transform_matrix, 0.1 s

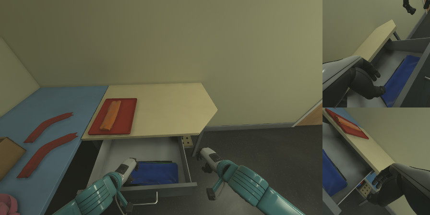R 375 -178 862, 17 4 -99, 96 21 17, 26, tips 15 26 124, 21 67 125, 4 67 126. L 343 122 832, 13 -4 -99, -96 26 -14, 26, tips 15 -26 124, 21 -67 125, 4 -68 125. Base. Head 0 41. Camera 146 0 1388, 75 0 -66, 0 -100 0
right matrix: -0.213 0.963 0.167 0.375 0.977 0.209 0.039 -0.178 0.003 0.172 -0.985 0.862; gripper: 0.026; thumb: 0.015 0.026 0.124; index: 0.021 0.067 0.125; middle: 0.004 0.067 0.126
left matrix: -0.262 -0.956 0.133 0.343 -0.965 0.259 -0.040 0.122 0.003 -0.138 -0.990 0.832; gripper: 0.026; thumb: 0.015 -0.026 0.124; index: 0.021 -0.067 0.125; middle: 0.004 -0.068 0.125
base: 0.000 0.000 0.000
head: 0.000 0.719

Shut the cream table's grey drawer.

right matrix: -0.215 0.962 0.168 0.375 0.977 0.211 0.040 -0.178 0.003 0.172 -0.985 0.862; thumb: 0.015 0.026 0.125
left matrix: -0.261 -0.956 0.133 0.343 -0.965 0.258 -0.039 0.122 0.003 -0.139 -0.990 0.832; gripper: 0.027; middle: 0.004 -0.068 0.126
base: -0.044 -0.015 0.000
